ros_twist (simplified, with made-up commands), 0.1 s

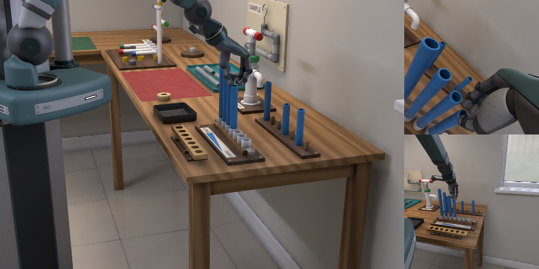R 335 483 994, 0 0 -100, 52 85 0, 10, tips 15 35 124, 24 60 126, 6 59 125. Base. Camera 1358 -743 1408, -64 68 -34, 73 69 0

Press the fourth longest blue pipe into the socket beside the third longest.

twist: {linear: {x: 0.003, y: 0.003, z: -0.019}, angular: {x: 0.00, y: 0.00, z: 0.00}}
gripper: {position: 0.001}
thumb: {thumb_x: 0.000, thumb_y: 0.015, thumb_z: 0.001}
index: {index_x: 0.000, index_y: -0.018, index_z: 0.001}
middle: {middle_x: 0.000, middle_y: -0.017, middle_z: 0.001}
cmd_vel: {linear: {x: 0.000, y: 0.000}, angular: {z: 0.00}}
